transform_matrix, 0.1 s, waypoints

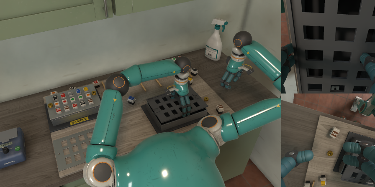R 271 -456 1093, 0 1 -100, -32 95 0, 46, tips 0 -32 130, 12 31 130, -12 31 130. L 335 -228 998, -2 0 -100, 100 0 -2, 113, tips 0 65 146, 12 -65 147, -12 -65 147. Base. Camera -437 275 1880, 70 -28 -66, -39 -92 -3
right matrix: -0.948 -0.319 0.004 0.271 -0.319 0.948 0.006 -0.456 -0.005 0.004 -1.000 1.093; gripper: 0.046; thumb: 0.000 -0.032 0.130; index: 0.012 0.031 0.130; middle: -0.012 0.031 0.130
left matrix: 0.001 1.000 -0.016 0.335 1.000 -0.001 -0.001 -0.228 -0.001 -0.016 -1.000 0.998; gripper: 0.113; thumb: 0.000 0.065 0.146; index: 0.012 -0.065 0.147; middle: -0.012 -0.065 0.147
base: 0.000 0.000 0.000

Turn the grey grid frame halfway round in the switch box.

right matrix: -0.948 -0.318 0.003 0.271 -0.318 0.948 0.008 -0.456 -0.005 0.007 -1.000 1.093; gripper: 0.045; thumb: 0.000 -0.032 0.129; index: 0.012 0.031 0.131; middle: -0.012 0.031 0.131
left matrix: -0.005 1.000 -0.010 0.335 1.000 0.005 0.000 -0.229 0.000 -0.010 -1.000 0.994; gripper: 0.098; thumb: 0.000 0.029 0.147; index: 0.012 -0.037 0.150; middle: -0.012 -0.036 0.149
